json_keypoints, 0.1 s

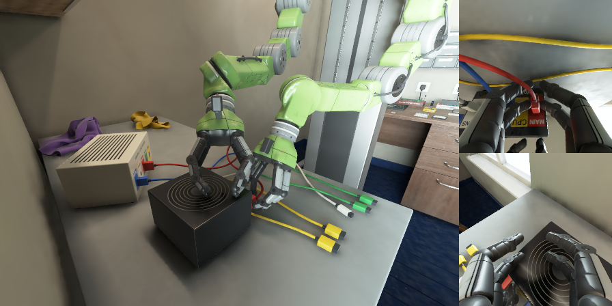R 711 79 117, 49 52 -70, 73 -69 0, 36, tips 18 -26 146, 18 26 147, -18 25 147, -18 -27 147. L 617 85 38, 55 0 -83, 4 100 3, 8, tips 18 12 147, 18 -11 146, -18 -14 143, -18 15 144. Base. Camera 913 319 325, -62 -66 -41, -72 69 -2
{"right": {"points": [652.1, 16.8, 200.3, 690.9, 98.6, 116.7, 731.6, 60.3, 116.8], "thumb": [18.2, -26.1, 146.3], "index": [18.4, 25.8, 146.9], "middle": [-18.4, 24.9, 146.5], "ring": [-18.4, -27.0, 146.6]}, "left": {"points": [550.2, 84.5, 138.0, 617.1, 98.8, 38.4, 616.0, 70.9, 37.6], "thumb": [18.0, 12.5, 146.6], "index": [18.4, -11.4, 146.5], "middle": [-18.4, -14.3, 143.5], "ring": [-18.4, 15.4, 144.2]}, "base": [0.0, 0.0, 0.000]}

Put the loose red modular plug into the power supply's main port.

{"right": {"points": [650.6, 18.3, 184.8, 689.0, 99.0, 99.9, 729.9, 60.4, 100.4], "thumb": [18.2, -26.1, 146.4], "index": [18.4, 25.7, 146.9], "middle": [-18.4, 27.4, 147.4], "ring": [-18.4, -30.6, 149.0]}, "left": {"points": [551.8, 84.9, 137.0, 618.8, 107.5, 37.5, 617.1, 63.0, 36.3], "thumb": [18.0, 20.2, 146.5], "index": [18.4, -20.4, 146.5], "middle": [-18.4, -22.6, 145.0], "ring": [-18.4, 24.1, 145.7]}, "base": [0.1, 0.0, 0.000]}
